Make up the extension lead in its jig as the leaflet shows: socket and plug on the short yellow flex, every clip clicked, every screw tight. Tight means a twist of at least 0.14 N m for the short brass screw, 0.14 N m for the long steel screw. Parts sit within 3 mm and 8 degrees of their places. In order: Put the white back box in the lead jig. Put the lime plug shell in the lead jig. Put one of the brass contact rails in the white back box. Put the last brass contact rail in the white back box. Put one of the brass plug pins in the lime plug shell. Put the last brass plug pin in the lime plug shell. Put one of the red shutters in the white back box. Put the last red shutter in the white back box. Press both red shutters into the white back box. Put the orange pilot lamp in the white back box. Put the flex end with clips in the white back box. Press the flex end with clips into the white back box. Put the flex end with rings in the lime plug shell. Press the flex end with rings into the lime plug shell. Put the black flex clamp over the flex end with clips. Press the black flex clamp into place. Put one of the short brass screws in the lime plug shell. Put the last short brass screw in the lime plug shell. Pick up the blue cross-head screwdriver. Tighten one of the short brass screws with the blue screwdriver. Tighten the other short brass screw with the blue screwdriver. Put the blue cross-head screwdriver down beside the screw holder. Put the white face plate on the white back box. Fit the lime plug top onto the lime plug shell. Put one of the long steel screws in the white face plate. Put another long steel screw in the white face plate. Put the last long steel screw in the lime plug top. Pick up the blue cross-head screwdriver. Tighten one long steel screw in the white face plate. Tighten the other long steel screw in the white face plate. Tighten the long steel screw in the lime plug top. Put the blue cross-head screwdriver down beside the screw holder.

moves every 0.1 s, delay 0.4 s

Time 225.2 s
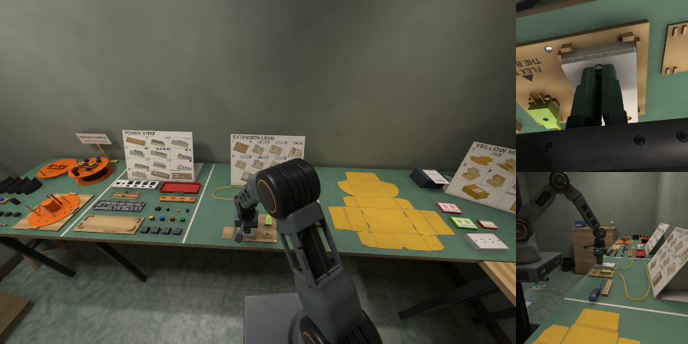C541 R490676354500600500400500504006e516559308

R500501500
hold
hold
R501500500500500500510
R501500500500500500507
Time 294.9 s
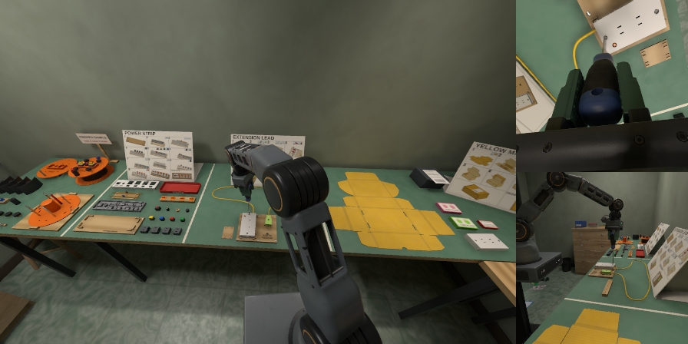C541 R491636376517598499490501401031e519556306

R500499501500441500500
R499500501500442500500
R499501500500446500500
R500503500500465500500
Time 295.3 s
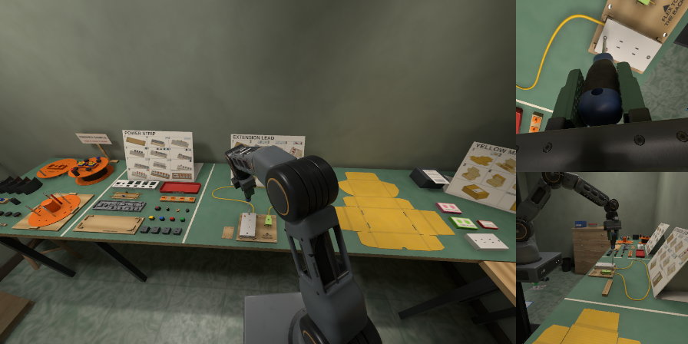C541 R491637376513599511562500421031e521553303

R500506500500491500500
R500505500500523500500
R500502500500547500500
R501502500500558500500
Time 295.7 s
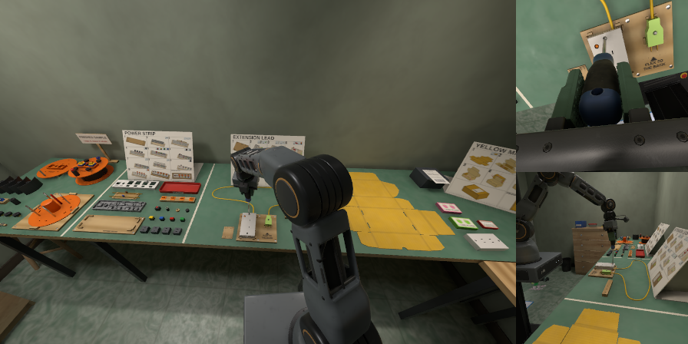C541 R490637376501598518600500493031e524550299

R501502500500561500500
R500502499500561500500
R500502499500561500500
R500502499501561500500
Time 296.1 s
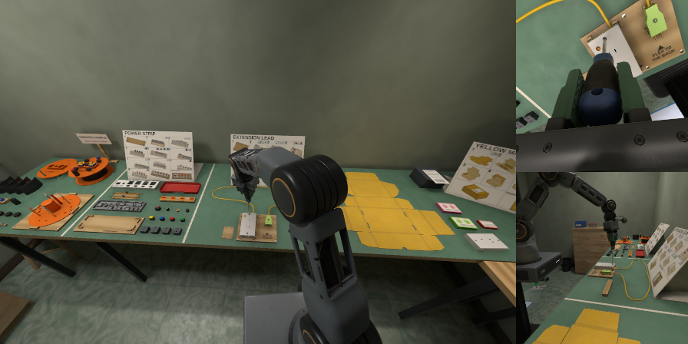C541 R491638376510598514581500442031e522552301

R500502499501561500500
R499502500501561500500
R499502500501561500500
R499502500501561500500
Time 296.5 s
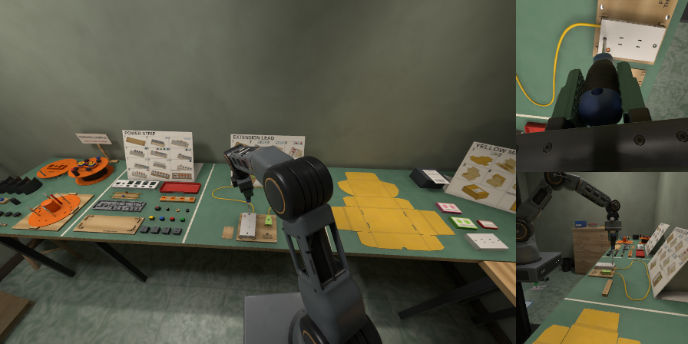C541 R491638376517598503517500401031e520555305

R499502500501561500500
R499502500501561500500
R499502500501561500500
R499502501501561500500
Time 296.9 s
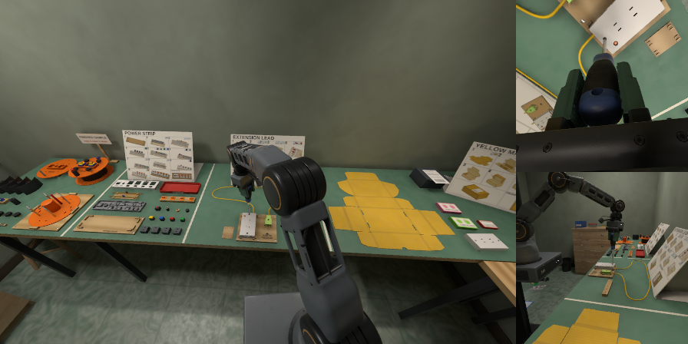C541 R491638376512598487426500433031e519559310

R499502501501561500500
R499502501501562500500
R499502501501562500500
R499502501500561500500
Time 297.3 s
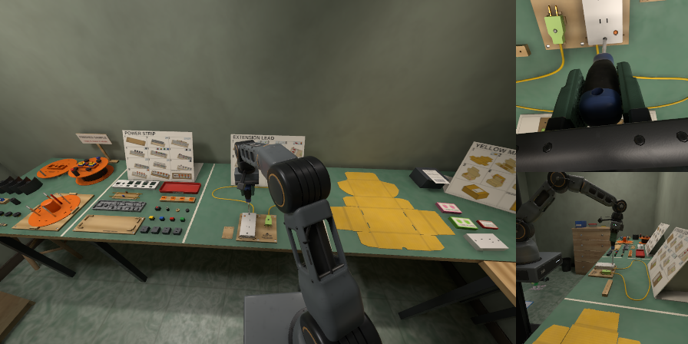C541 R490638375497598483401500516031e522559311

R499502502500560500500
R500502501500561500500
R500502501500557500500
R500502501500536500500
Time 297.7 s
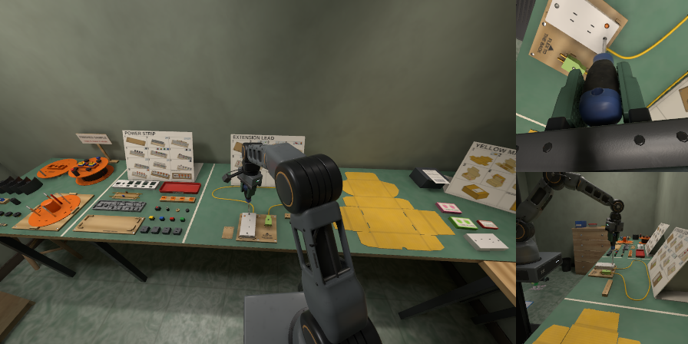C541 R490638376486599490442500582031e525556308

R500502500500514500500
hold
hold
R499499500500494500500
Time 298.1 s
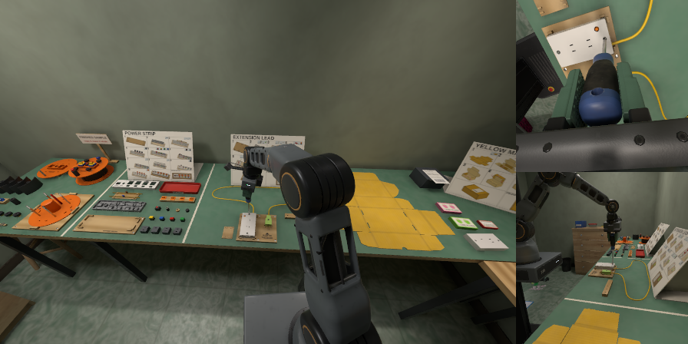C541 R490638376483598504523500597031e527552303

R500496500500485500500
R500495500500468500500
R500497500500451500500
R500499500499443500500
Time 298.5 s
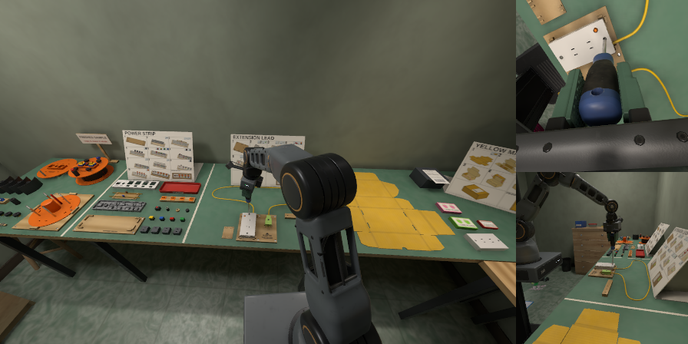C541 R490638376483598505525500597031e527551303

R500499499499441500500
R501500499500441500500
R501500499500442501500
R501500500500442501500
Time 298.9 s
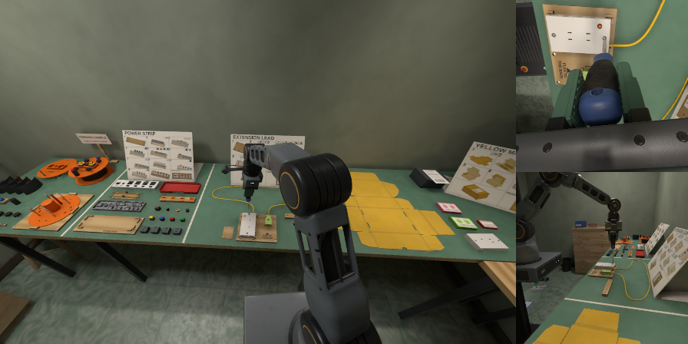C541 R490636376484599495470500595031e526553305

R501500500500441500500
R501500500500441500500
R501500500500442500500
R501500500500442500500
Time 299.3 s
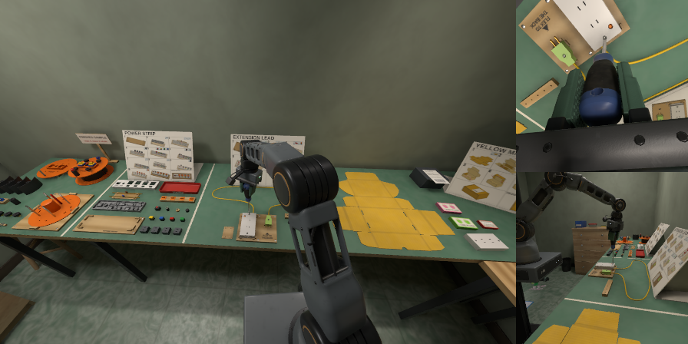C541 R490636376495598483404500528031e523558310

R501500500500441500500
R501499501500441500500
R500499501500442501500
R500500501500442501500
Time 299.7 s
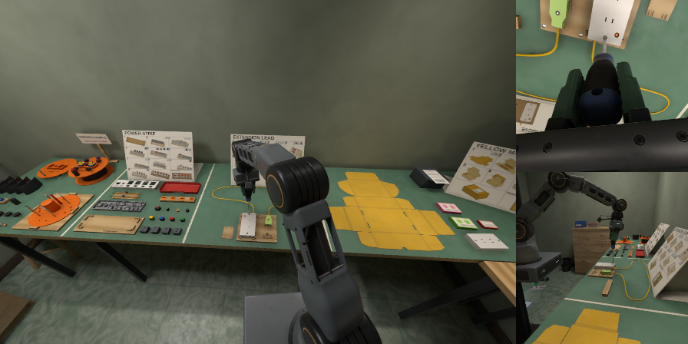C541 R491637376510598486417500444031e520559310

R500500500500441500500
R500500501500441500500
R500500501500442500500
R500500501500442500500
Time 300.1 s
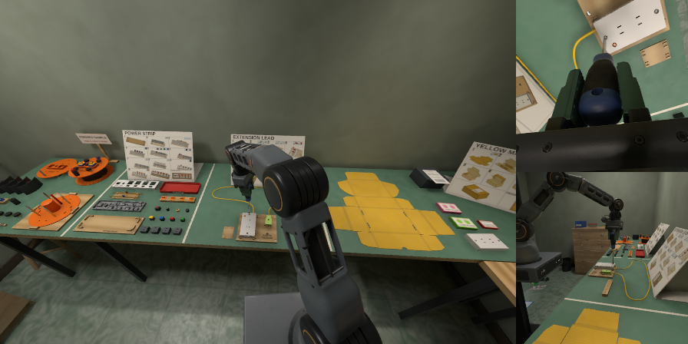C541 R491637376517599496479500402031e519557308

R500499500500441500500
R500500500500441500500
R499501500499446500500
R499503500500466500500
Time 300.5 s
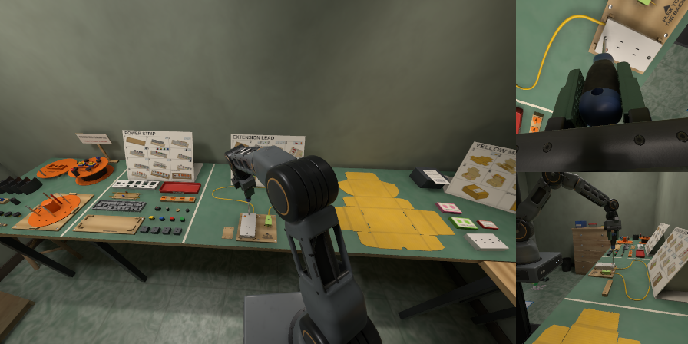C541 R491637376513598511561500421031e521553303

R500506500500491500500
R501504500500522500500
R501503500500547500500
R501503500500559500500
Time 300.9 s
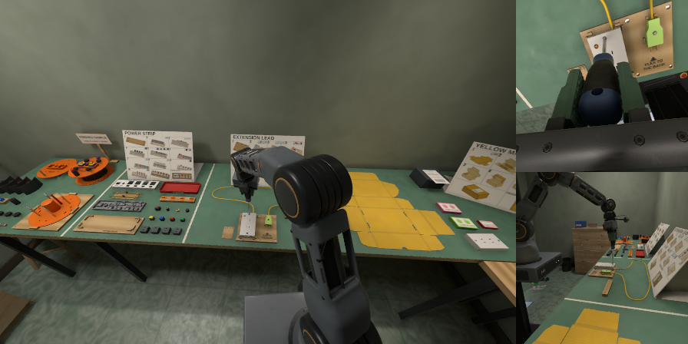C541 R490637376501598517600500493031e524550299

R501502500500561500500
R500502500500561500500
R500502499500561500500
R500502499501561500500
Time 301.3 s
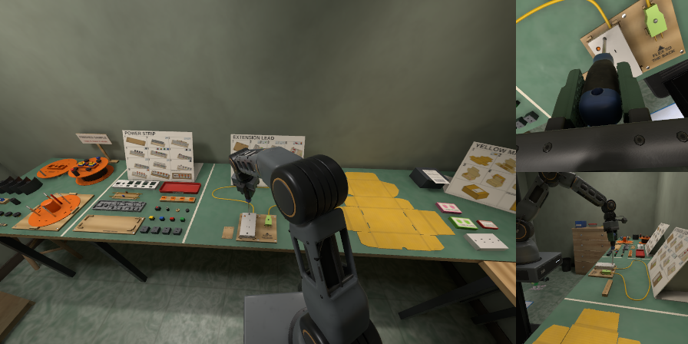C541 R491638376510598514581500442031e522552301

R500502499501561500500
R500502500500561500500
R499502500500561500500
R499502500501561500500
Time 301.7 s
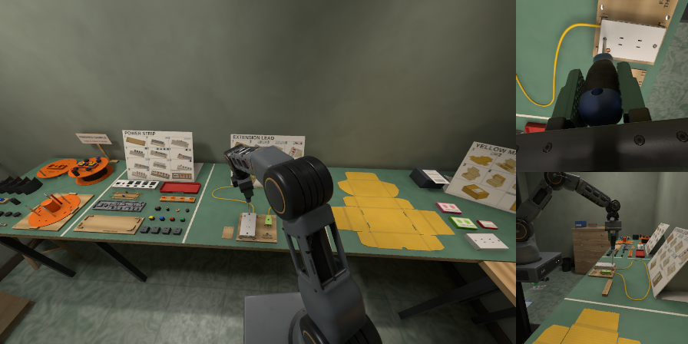C541 R491638376517598501505500400031e519556306

R499502499501561500500
R499502500501561500500
R498502501501561500500
R499502501501561500500
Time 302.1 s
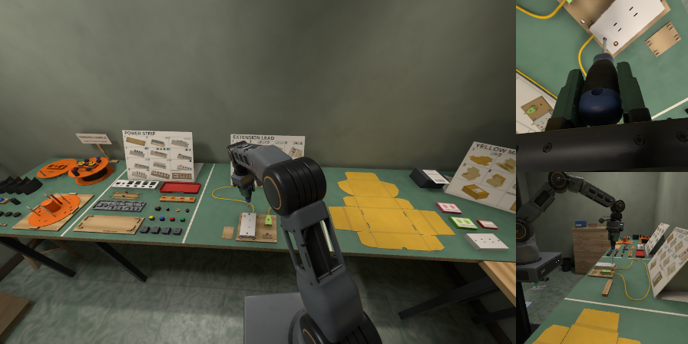C541 R491638376512598487426500433031e519559310

R499502501501561500500
R499502501501562500500
R499502501500562499500
R499502502500561499500
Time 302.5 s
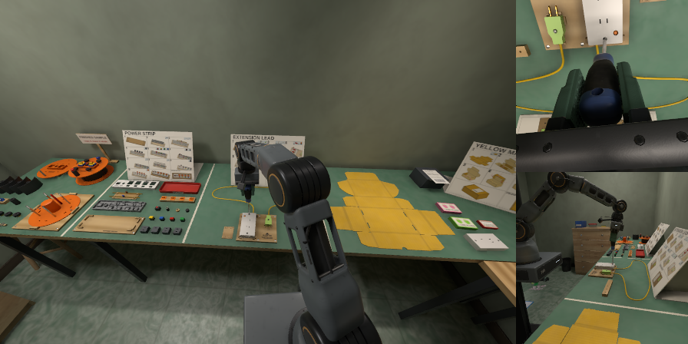C541 R490638375497598483401500516031e522559311

R500502501500561499500
R500503501500561500500
R500503501500557500500
R500503501500536499500
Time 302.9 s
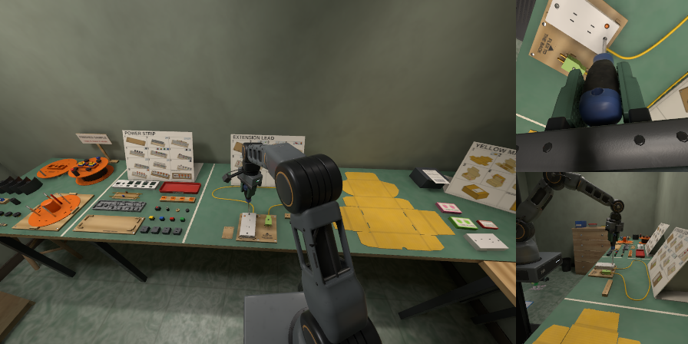C541 R490638376485598491451500587031e525555307

hold
R500503500500503500500
hold
hold
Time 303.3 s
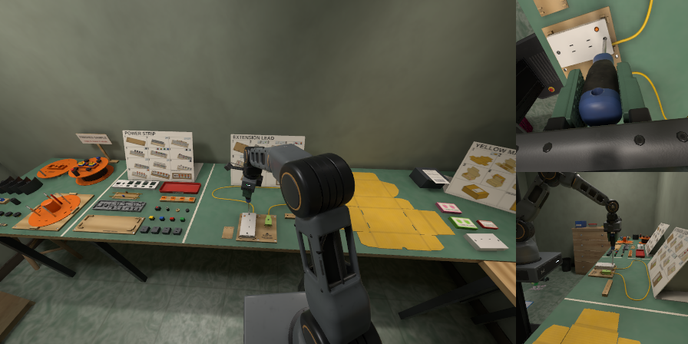C541 R490638376483598504524500597031e527552303

R500499500500494500500
R500496500500485500500
R500495500500467500500
R500497499500451500500
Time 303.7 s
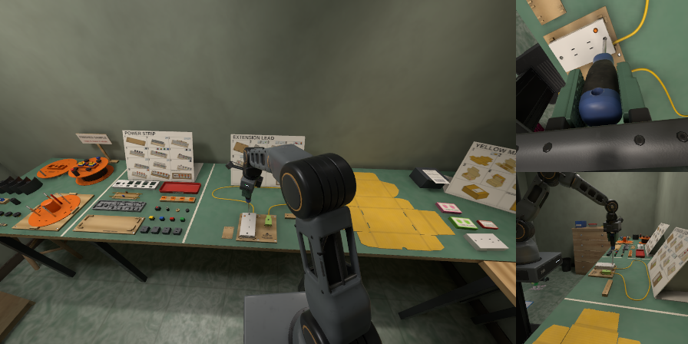C541 R490638376483598505526500597031e527551303

R500499499500443500500
R501499499500442500500
R502500499500441500500
R502500500500441500500
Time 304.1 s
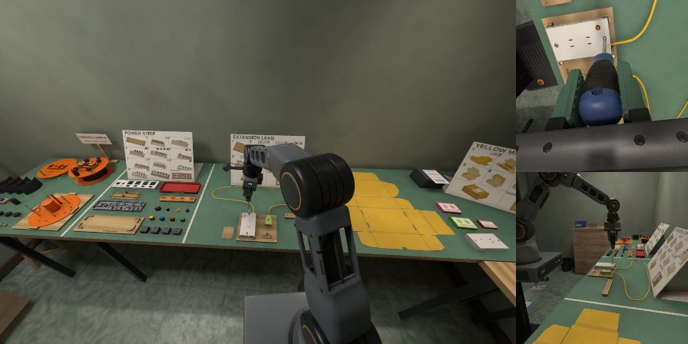C541 R490637376483598499491500600031e527552304

R501500501500441500500
R501500500499442500500
R501500500499442500500
R501500501500441501500
